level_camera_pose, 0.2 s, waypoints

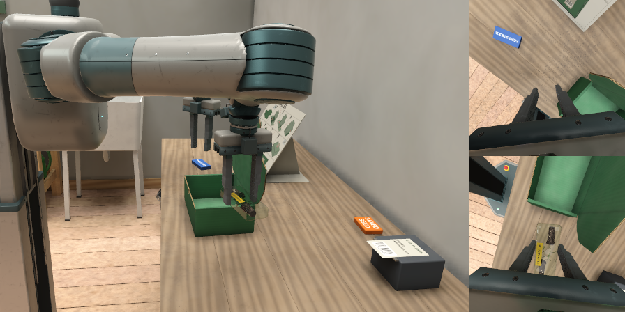R 33 387 896, 1 100 0, 93 -1 38, 58. L -100 391 1346, 0 100 0, 86 0 -52, 46. Base. Camera 542, 1 30 95, 100 -5 0
R508597474501600500593499538058 L475598586500600500586500448046 B500500500

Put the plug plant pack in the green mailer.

R493602513500600500594500533057 L475598587500600500586500449046
